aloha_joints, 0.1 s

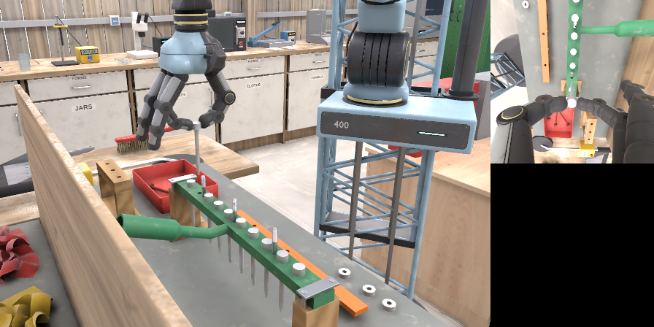R joints 0 16 -34 119 11 48 -6, 517 -264 262, 0 -1 -100, 82 -57 0, 13, tips 0 -20 157, 30 95 177, 0 16 159, -30 95 177. Torso joints 523. Camera 1210 144 495, -85 -38 -36, -40 92 -1
[0.004, 0.275, -0.593, 2.079, 0.200, 0.838, -0.107, 0.09, 0.000, -0.020, 0.157, 0.030, 0.095, 0.177, 0.000, 0.016, 0.159, -0.030, 0.095, 0.177, 0.523]

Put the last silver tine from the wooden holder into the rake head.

[0.002, 0.305, -0.602, 2.099, 0.241, 0.799, -0.144, 0.00, 0.000, -0.015, 0.155, 0.030, 0.094, 0.177, 0.000, 0.010, 0.157, -0.030, 0.095, 0.176, 0.523]
